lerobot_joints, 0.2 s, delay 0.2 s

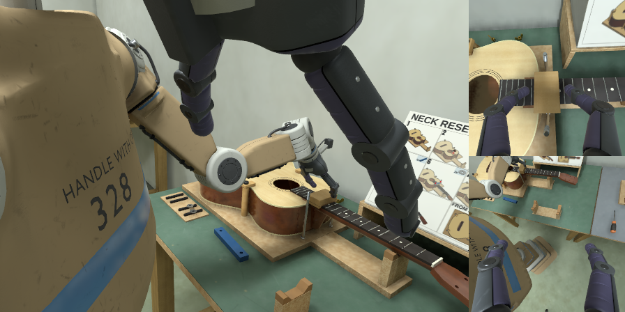R joints 125 48 -42 144 -83 46 -102, 232 -164 536, 32 46 -83, 69 -71 -13, 126, tips 0 -74 146, 0 74 147. L joints 38 5 27 71 40 -66 50, 540 541 171, 49 30 -82, 51 -86 -1, 58, tips 0 37 146, 0 -37 146. Torso joints 707. Base. Camera 181 -365 612, 10 93 -35, 100 -9 4
{"right_j1.pos": 125.2, "right_j2.pos": 48.2, "right_j3.pos": -42.3, "right_j4.pos": 144.3, "right_j5.pos": -83.1, "right_j6.pos": 46.2, "right_j7.pos": -101.5, "right_grip.pos": 100, "right_thumb_x.pos": 0.0, "right_thumb_y.pos": -74.4, "right_thumb_z.pos": 146.1, "right_index_x.pos": 0.0, "right_index_y.pos": 73.6, "right_index_z.pos": 146.7, "left_j1.pos": 38.2, "left_j2.pos": 4.5, "left_j3.pos": 27.5, "left_j4.pos": 71.1, "left_j5.pos": 39.8, "left_j6.pos": -66.5, "left_j7.pos": 49.6, "left_grip.pos": 46, "left_thumb_x.pos": 0.0, "left_thumb_y.pos": 37.4, "left_thumb_z.pos": 145.8, "left_index_x.pos": 0.0, "left_index_y.pos": -37.1, "left_index_z.pos": 146.4, "t1.pos": 707.1, "forward.pos": 0.0, "left.pos": 0.0, "turn_left.pos": 0.0}

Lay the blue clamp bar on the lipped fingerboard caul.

{"right_j1.pos": 125.2, "right_j2.pos": 48.2, "right_j3.pos": -42.3, "right_j4.pos": 144.3, "right_j5.pos": -83.1, "right_j6.pos": 46.2, "right_j7.pos": -101.5, "right_grip.pos": 100, "right_thumb_x.pos": 0.0, "right_thumb_y.pos": -74.4, "right_thumb_z.pos": 146.1, "right_index_x.pos": 0.0, "right_index_y.pos": 73.6, "right_index_z.pos": 146.8, "left_j1.pos": 39.0, "left_j2.pos": 6.7, "left_j3.pos": 23.1, "left_j4.pos": 73.2, "left_j5.pos": 44.6, "left_j6.pos": -71.2, "left_j7.pos": 48.3, "left_grip.pos": 46, "left_thumb_x.pos": 0.0, "left_thumb_y.pos": 37.4, "left_thumb_z.pos": 145.8, "left_index_x.pos": 0.0, "left_index_y.pos": -37.9, "left_index_z.pos": 146.4, "t1.pos": 707.1, "forward.pos": 0.0, "left.pos": 0.1, "turn_left.pos": 0.0}
